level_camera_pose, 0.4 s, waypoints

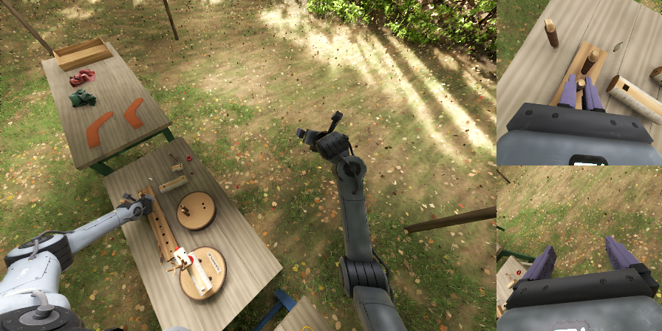R 259 527 453, 6 64 77, 98 13 -18, 94. L -597 927 299, -52 76 38, 59 0 80, 16. Base. Head 17 60. Camera 1766, 0 87 50, 100 0 0
R565632363506564577598513482094 L351732325448576538559500580016 B500500500 E500500

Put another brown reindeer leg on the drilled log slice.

L353724325449576539561500579000
